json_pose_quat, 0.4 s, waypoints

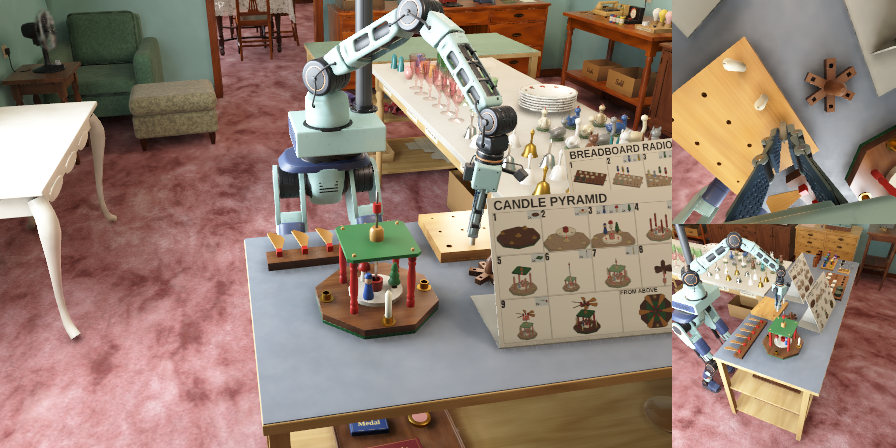R 517 287 76, -4 -11 -99, 94 -34 0, 12. Base. Camera 1824 -276 794, -88 14 -45, 17 99 -2
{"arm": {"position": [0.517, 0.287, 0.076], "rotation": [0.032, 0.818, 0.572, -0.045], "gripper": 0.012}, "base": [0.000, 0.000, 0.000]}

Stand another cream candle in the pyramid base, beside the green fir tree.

{"arm": {"position": [0.518, 0.286, 0.103], "rotation": [0.028, 0.818, 0.572, -0.046], "gripper": 0.007}}
